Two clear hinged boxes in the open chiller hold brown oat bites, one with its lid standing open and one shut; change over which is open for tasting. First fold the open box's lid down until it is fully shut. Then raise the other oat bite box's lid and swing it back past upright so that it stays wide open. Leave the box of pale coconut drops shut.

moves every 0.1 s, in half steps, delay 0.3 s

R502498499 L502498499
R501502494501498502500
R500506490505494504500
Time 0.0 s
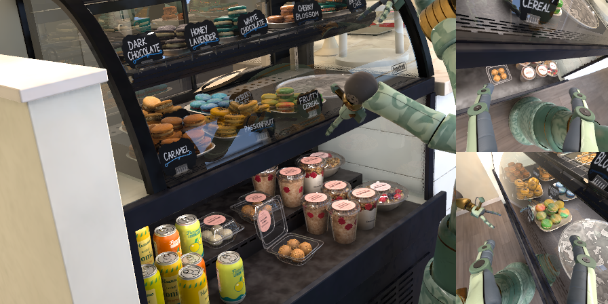C520 R586550615426561471466503594083t500451596i500549597e651567659 L557600557495564576588466534083t500550596i500451597e610596496

R498514479512488507500
R495522467517482510500
R491528458521476513500
R489530455523474513500
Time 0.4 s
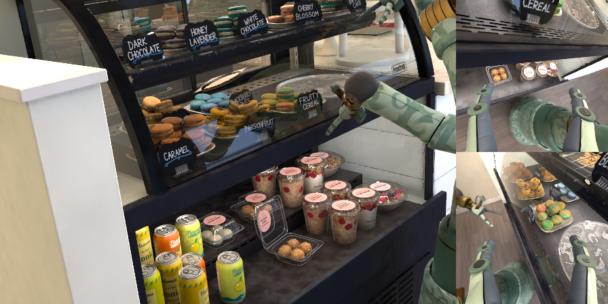C520 R585552613426560470462498592083t500451596i500549597e651568658 L557600557496564576588466534083t500550596i500451597e610596496

R490532456524474515500
R490532456523472516500
R490532456523472516500
R489532455523474513500
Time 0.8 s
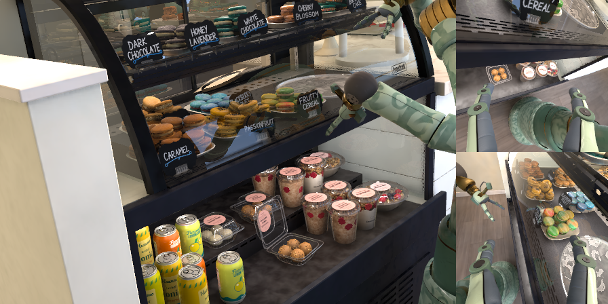C520 R583558604426558466447479582083t500450596i500549597e648572655 L557600557496564576588466534083t500550596i500451597e610596496

R493534457524476515500
R497538463525478515500
R503548476527482515500
R512558489530486516500
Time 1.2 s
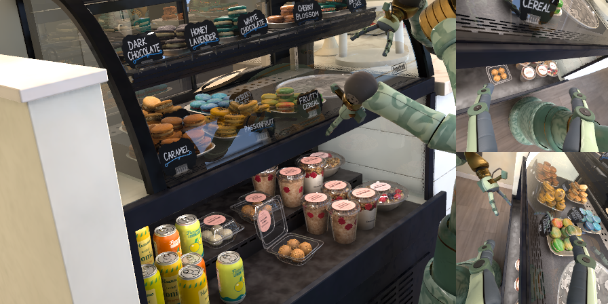C520 R580566594427556462435460565083t500450596i500549597e644576652 L557600557496564576588466534083t500550596i500451597e610596496

R520566501533490516500
R523572506533494516500
R523576509533494516500
R523576509534494515500
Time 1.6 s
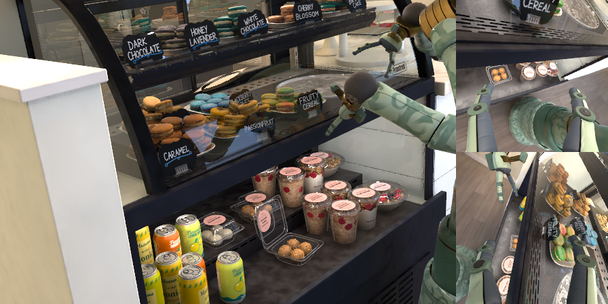C520 R582578592424556466435440546083t500450596i500549597e649581651 L557600557496564576588466534083t500550596i500451597e610596496

R523576509534494515500
R524574508534494518500e557522491
R524572508533494516500
R523570509530496516500
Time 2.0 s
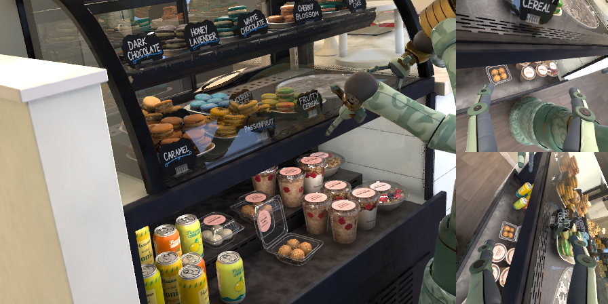C520 R586594594419554476441423526083t500450596i500549597e661588649 L557600557496564576588466534083t500550596i500451597e610596496

R517558508526496514500
R513540505518496509500
R508522502511498505500
hold
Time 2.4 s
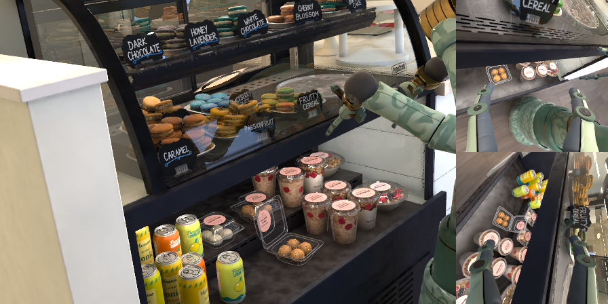C520 R590609595414548485450413506083t500450596i500549597e672592646 L557600557496564576588466534083t500550596i500451597e610596496

hold
hold
hold
hold
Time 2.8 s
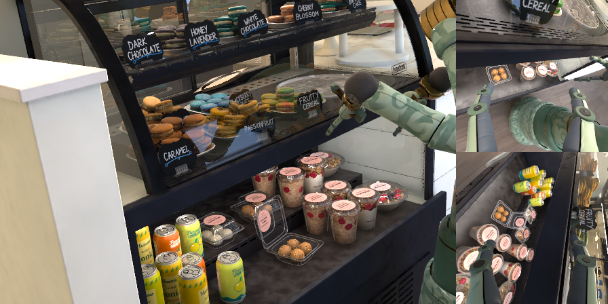C520 R591612596413547486452412501083t500450596i500549597e674593645 L557600557496564576588466534083t500550596i500451597e610596496

R503496501
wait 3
R502502499 L502502499
R503508498e507518493 L502508499e499504496
R503518498e513536484 L503518501e499512491
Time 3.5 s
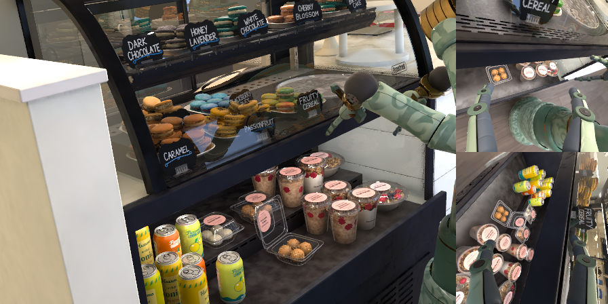C520 R591612596413547486452412501083t500450596i500549597e674593645 L557600557496564576588466534083t500550596i500451597e610596496

R502528499e515546483 L503528501e499522491
R502536499e513552484 L502536499e498528494
R502544499e513556484 L502542499e501534494
R502550499e514558481 L502550499e503536498
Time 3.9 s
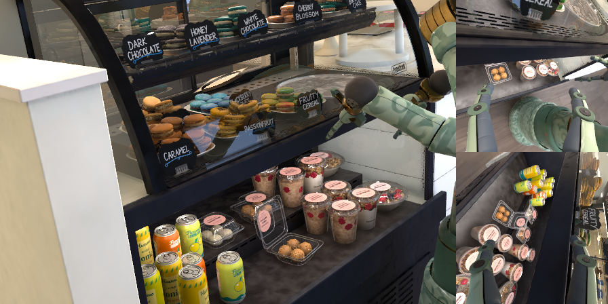C520 R591616596413547486452412501083t500450596i500549597e677599642 L557604557496564576588466534083t500550596i500451597e610598495

R503550501e513554484 L502550499e503536498
R503544501e508550490 L502542499e501536497
R502540499e504550492 L503538501e499536498
R502540499e503550491 L503540501e500538500
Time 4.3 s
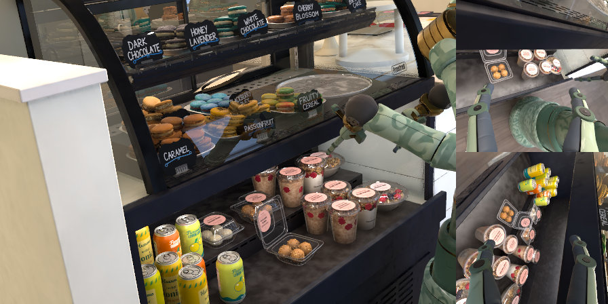C520 R591626596413547486452412501083t500450596i500549597e679611639 L557614557496564576588466534083t500550596i500451597e610606494

R502540499e505550489 L502542499e502538499
R502542499e505550489 L502542499e500538500
R502540499e504550492 L502540499e500538500
R502540499e504550492 L502540499e500538500
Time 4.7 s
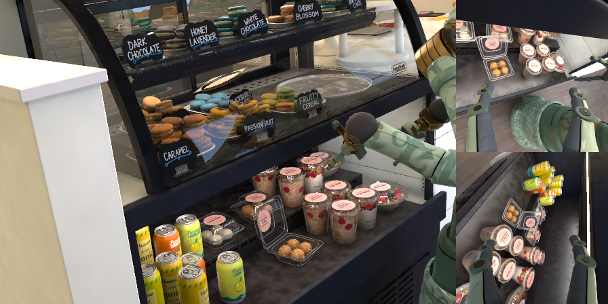C520 R591635596413547486452412501083t500450596i500549597e681622637 L557624557496564576588466534083t500550596i500451597e611614494

R502542499e504550492 L502542499e500538500
R502540499e504548492 L502540499e500538500
R503540501e504548492 L503540501e501536502
R503540501e504548492 L503540501e500536500
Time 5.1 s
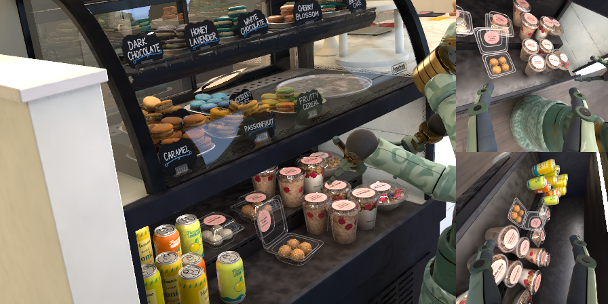C520 R591645596413547486452412501083t500450596i500549597e682633635 L557633557496564576588466534083t500550596i500451597e611622494

R502544499e503550491 L502544499e501538502
R500544500e503550491 L502542499e501538502
R500540500e503548491 L502540499e501538502
R502538499e503546493 L502538499e501536502
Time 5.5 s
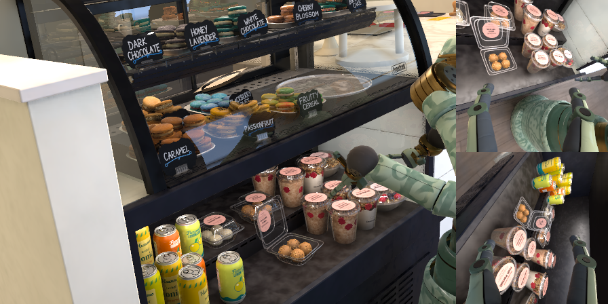C520 R591654596413547486452412501083t500450596i500549597e682643633 L557642557496565576588466534083t500550596i500451597e611630494

R502538499e504546492 L502540499e501536502
R502538499e505546489 L503538501e501536502
R502538499e505546489 L503538501e501536502
R502540499e507546488 L502540499e502536503
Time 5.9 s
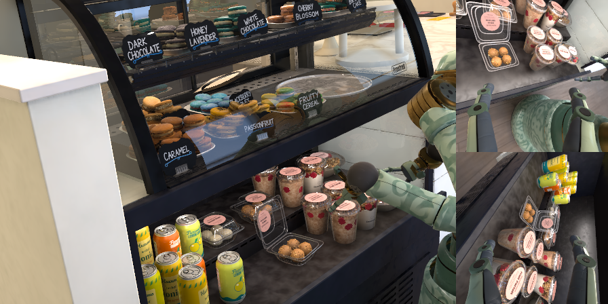C520 R591663596413547486452412501083t500450596i500549597e683653631 L557651557496564576588466534083t500550596i500451597e612638494

R503538501e505546487 L502538499e502536503
R503532501e504546488 L502530499e498534501
R502522499e501542487 L502522499e497528499
R500510500e503526486 L502512499e498516501
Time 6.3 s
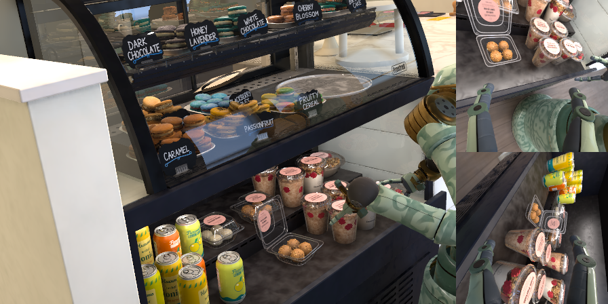C520 R591671596413547486452412501083t500450596i500549597e684663629 L557660557496564576588466534083t500550596i500451597e613646495

hold
hold
hold
hold
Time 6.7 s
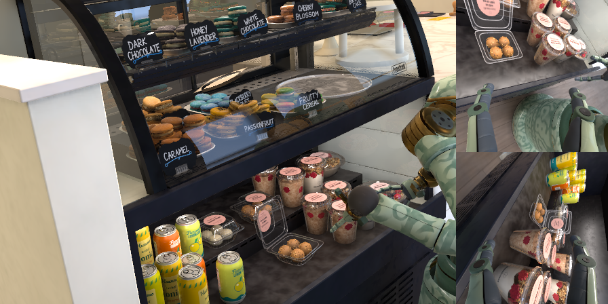C520 R591674596413547486452412501083t500450596i500549597e685669626 L557663557496564576588466534083t500550596i500451597e612649495

E504494
E518473
R502500499 E538444
E553421
E556416
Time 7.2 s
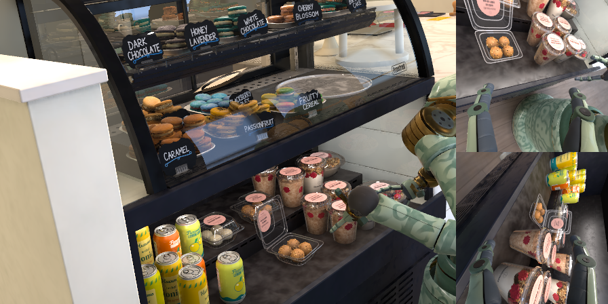C520 R591674596413547486452412501083t500450596i500549597e685669626 L557663557496564576588466534083t500550596i500451597e613649495

E544435
hold
hold
hold
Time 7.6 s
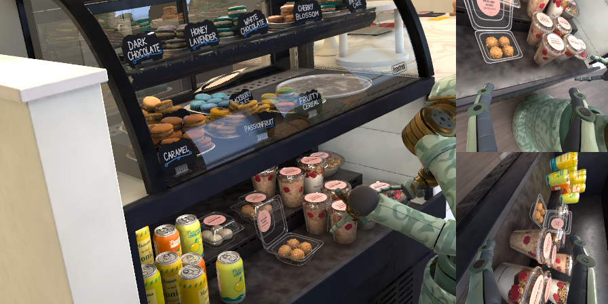C520 R591674596413547486452412501083t500450596i500549597e685669626 L557663557496564576588466534083t500550596i500451597e613649495

hold
hold
hold
L499498503t500499500i500501500
L486498515499496504500t500490500i500512500
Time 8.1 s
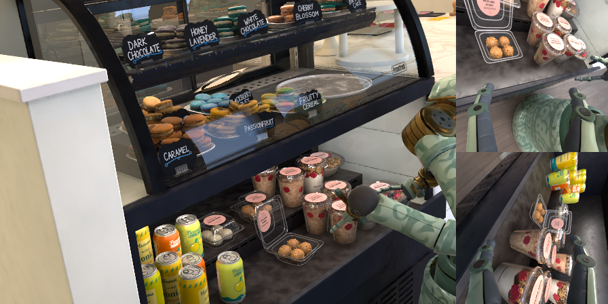C520 R591674596413547486452412501083t500450596i500549597e685669626 L557663557496564576588466534083t500550596i500451597e613649495

L471498533499492509500t500488500i500512500
L452498554496488512500t500489500i500511500
L438498569494484515500t500492499i500510499
L430498576495482516500t500494500i500511500
L429498578496482518500t500495500i500511500
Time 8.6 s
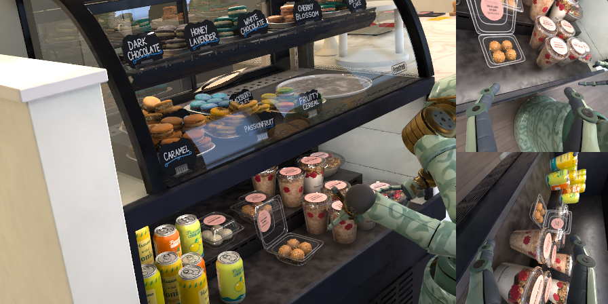C520 R591674596413547486452412501083t500450596i500549597e685669626 L552663562490565575588470537067t500539597i500462597e604652496

L429496578495482518500t500495500i500505500e412528558
L431496578495482518500t500494500i500505500e419528569
L431498578495482518500t500493500e425522573
L430498576495482518500t500499500i500508499e431516579
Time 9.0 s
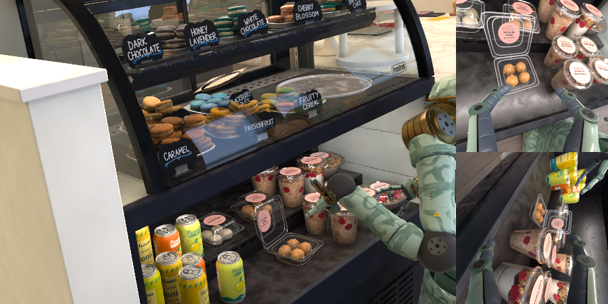C520 R591675596413547486452412501083t500450596i500549597e685669626 L537663578473565571585482549048t500532597i500473597e585658506

L430500576495484516500t500485497i500527491e441514585
L433502572496486514500t500494499i500508499e452510583
L438508560497490509500t500499500i500493501e460502572
L448516547497496503500e471498558
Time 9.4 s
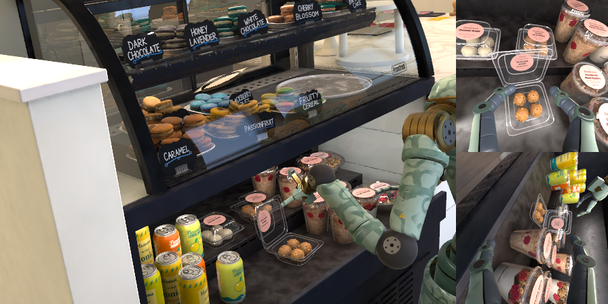C520 R591675596413547486452412501083t500450596i500549597e685669626 L521663595456563564579495561036t500526597i500479596e570662522

L469524527494500496500t500504501
L490526509491500492500
L517514488
L539502470497500499500
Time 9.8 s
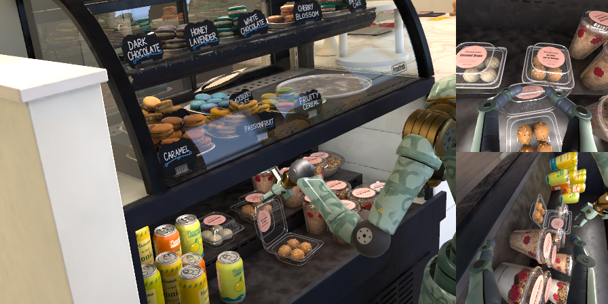C520 R591674596413547486452412501083t500450596i500549597e685669626 L508666607449563559576500565031t500522596i500480596e563662534

L551500458
L555504455
L558510453e547508451
L558518453e555508450
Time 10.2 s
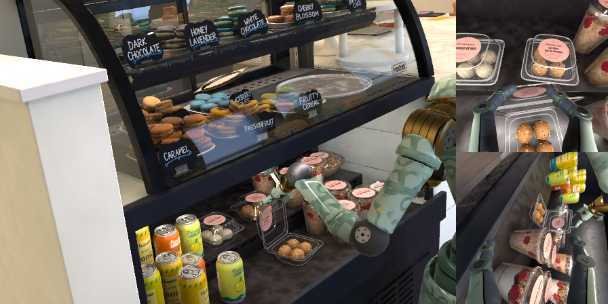C520 R591674596413547486452412501083t500450596i500549597e685669626 L512668603451567556576500565035t500523596i500477596e567663529

L556530454e562506450
L551538458e565502453
L546544462i500500501e563500460
L541548465e561498467
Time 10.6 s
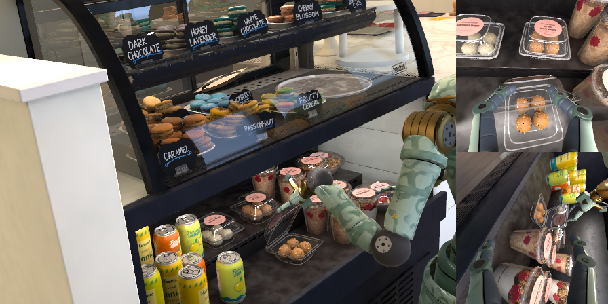C520 R591675596413547486452412501083t500450596i500549597e685669626 L524671594451567556576500565035t500523596i500477596e578664518

L535550472
L529544478
L524528484
L517508488
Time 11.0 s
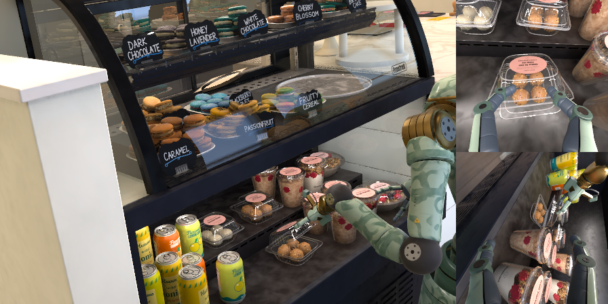C520 R591675596413547486452412501083t500450596i500549597e685669626 L534681586451567556576500565035t500523596i500477597e591664510

L507480496
L498460501
L493458504
L492468507
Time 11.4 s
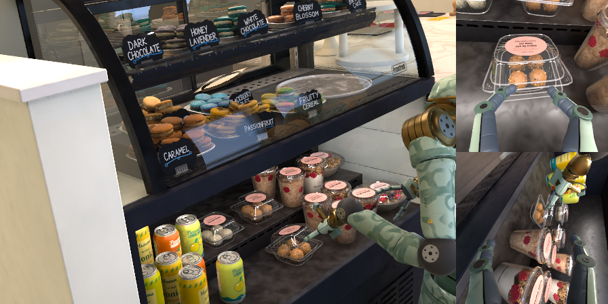C520 R591675596413547486452412501083t500450596i500549597e685669626 L538686583451567556576500565035t500523596i500477597e595663508

L496482506
hold
hold
hold
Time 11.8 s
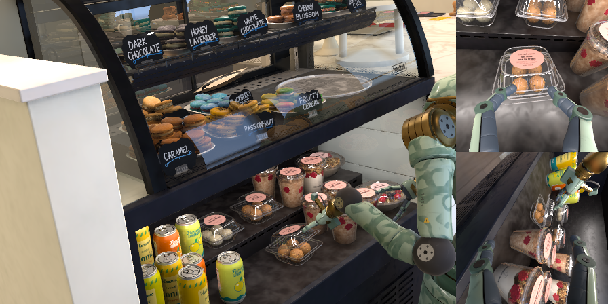C520 R591675596413547486452412501083t500450596i500549597e685669626 L536679584451567556576500565035t500523596i500477597e591662508

hold
L491500505
L481504513499500498500
L471508522
L464510526497500499500
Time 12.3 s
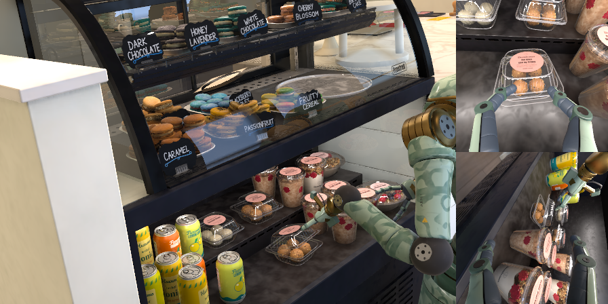C520 R591675596413547486452412501083t500450596i500549597e685669626 L535678585451567557576500565035t500523596i500477597e590663509

L475516519
L489520506
L503524497
L510526491
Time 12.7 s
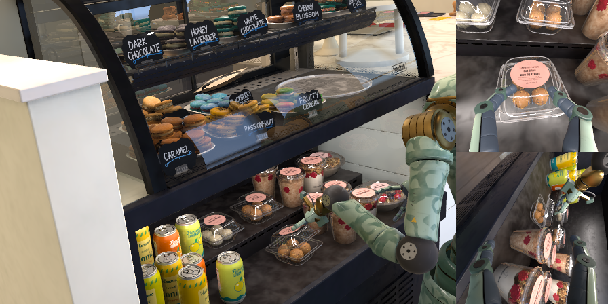C520 R591675596413547486452412501083t500450596i500549597e685669626 L529681589452568555576500565035t500523596i500477597e584664514

L511522490
L508514493
hold
hold
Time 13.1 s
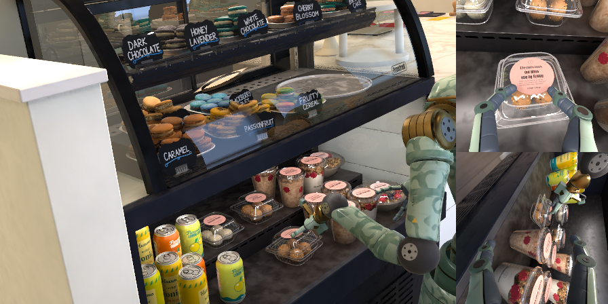C520 R591675596413547486452412501083t500450596i500549597e685669626 L530686588452568556576500565035t500523596i500477597e587664513

L502500499
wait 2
L502502499
L502506499
L502508499i500500499
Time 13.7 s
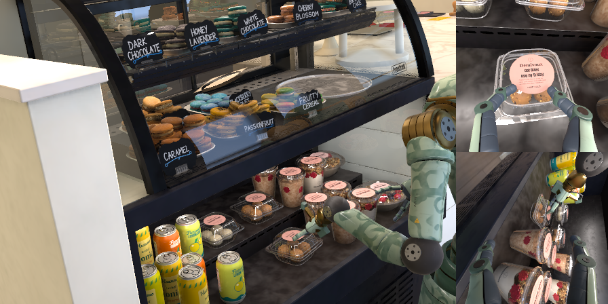C520 R591675596413547486452412501083t500450596i500549597e685669626 L530688588452568556576500565035t500523596i500477597e587664513

L502512499
L500516500
L500498500500500500500
hold
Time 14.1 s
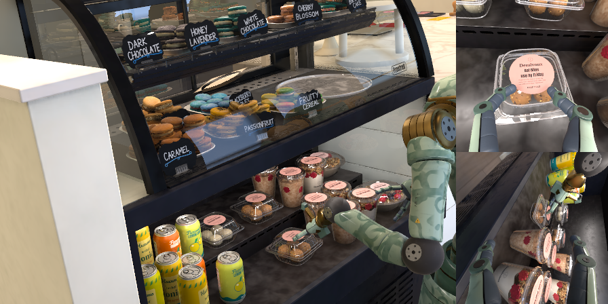C520 R591674596413547486452412501083t500450596i500549597e685669626 L530688588452567556576500565035t500523596i500477596e588665513

Li500501501
hold
hold
hold
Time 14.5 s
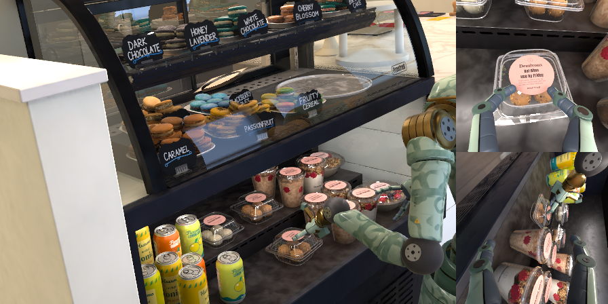C520 R591675596413547486452412501083t500450596i500549597e685669626 L530688588452567556576500565035t500523596i500477597e588665513

L502502499497500499500
L502504499
L501508497
L501512497
L502516499
L502498499500500500500
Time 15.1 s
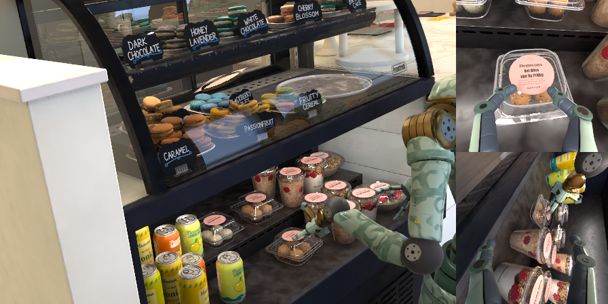C520 R591674596413547486452412501083t500450596i500549597e685669626 L530688588452568556576500565035t500523596i500477597e587664513

hold
hold
hold
hold
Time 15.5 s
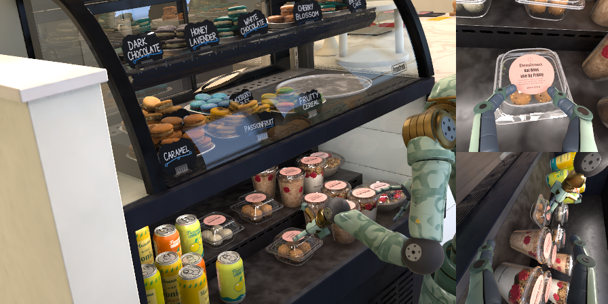C520 R591675596413547486452412501083t500450596i500549597e685669626 L530688588452567556576500565035t500523596i500477597e588664513

hold
L502502499497500499500
L502504499
L502508499i500499500
L501512497
L501516497
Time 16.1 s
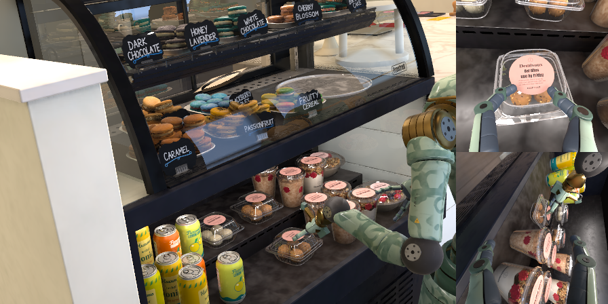C520 R591674596413547486452412501083t500450596i500549597e685669626 L530688588452568556576500565035t500523596i500477597e587664513

L502498499
hold
L500496500500500500500
Li500501500
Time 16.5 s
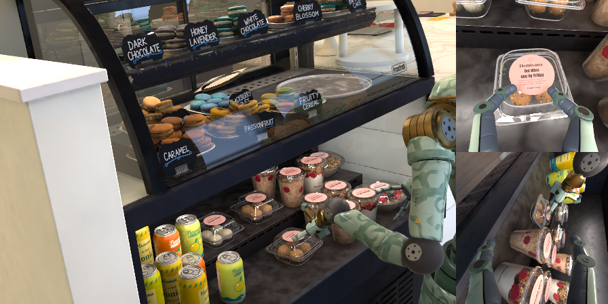C520 R591675596413547486452412501083t500450596i500549597e685669626 L530688588452568556576500565035t500523596i500477597e587664513

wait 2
L502500499
L502502499
L502506499
L502506499
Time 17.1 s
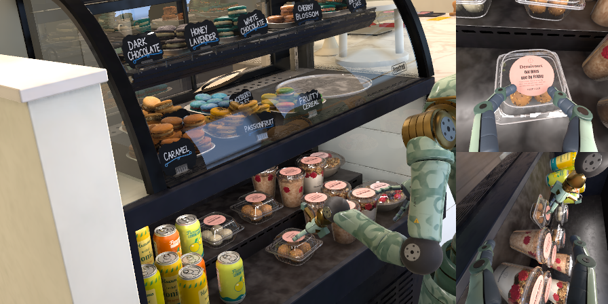C520 R591674596413547486452412501083t500450596i500549597e685669626 L530688588452568556576500565035t500523596i500477597e587664513

L502506499
L502508499
L502498499
hold
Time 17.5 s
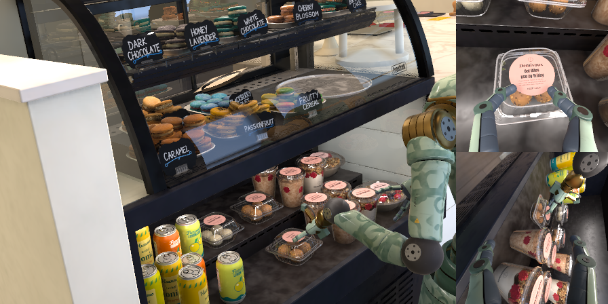C520 R591674596413547486452412501083t500450596i500549597e685669626 L530689588452568556576500565035t500523596i500477597e588664513

hold
hold
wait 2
R494486500 L500492500
R482470504 L499482503t500506500i500493500
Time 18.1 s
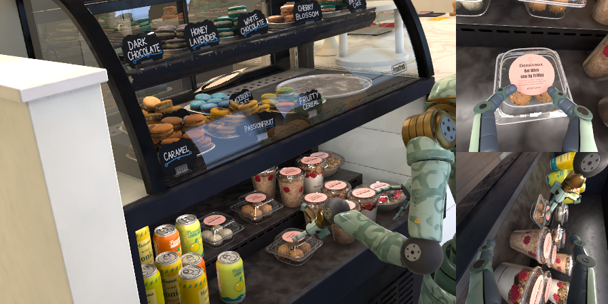C520 R591675596413547486452412501083t500450596i500549597e685669626 L530689588452568556576500565035t500523596i500477597e587664513

R465450507 L494470506500502500500t500508500i500491500
R449436511501502502500 L489464510503504501500
R434440517503508503500 L482468514506510506500i500496500
R421454524506514504500 L475478521508516510500
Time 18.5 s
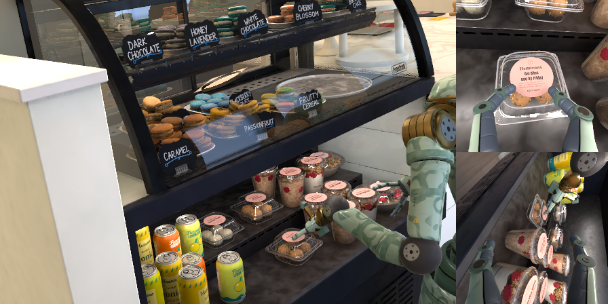C520 R587669597413547486452412501083t500450596i500549597e678671627 L530685588453568556576500565044t500528597i500473597e585664513

R411474529508518506500 L468490525510520511500
R404490534511522507500 L465500528513524513500
R400498535511526509500 L463502529513526515500
R401500537511526509500e424488481 L463502529513526515500
